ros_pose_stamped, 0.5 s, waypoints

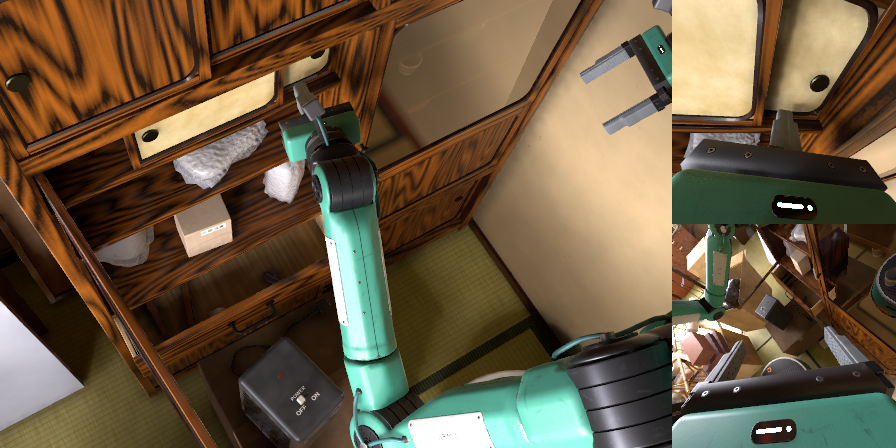R 503 10 638, -3 75 -66, 92 -24 -31, 110. L 663 435 575, 95 1 -31, 3 -100 7, 0. Camera 35 669 1581, 36 -20 -91, -30 -95 9
right_pose: {position: {x: 0.5028, y: 0.0104, z: 0.6376}, orientation: {x: -0.758, y: -0.506, z: -0.216, w: 0.349}}
right_gripper: {position: 0.1100}
left_pose: {position: {x: 0.6626, y: 0.4347, z: 0.5747}, orientation: {x: 0.809, y: 0.032, z: 0.586, w: 0.020}}
left_gripper: {position: 0.0000}

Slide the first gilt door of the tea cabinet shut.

right_pose: {position: {x: 0.5030, y: 0.0103, z: 0.6375}, orientation: {x: -0.758, y: -0.507, z: -0.217, w: 0.349}}
left_pose: {position: {x: 0.6739, y: 0.4398, z: 0.5739}, orientation: {x: 0.810, y: 0.032, z: 0.586, w: 0.020}}
left_gripper: {position: 0.0001}
